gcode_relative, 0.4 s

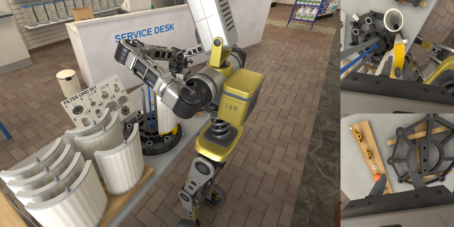R 486 -436 122, 0 0 -100, -100 -1 0, 60. L 295 -60 297, 0 0 -100, -98 -20 0, 26. Base. Camera -227 696 887, 46 -62 -63, -81 -59 0

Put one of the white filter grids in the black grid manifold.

T2 G91 G1 X0.0 Y0.0 Z9.0 A0.0 B0.0 C0.0 S30.3
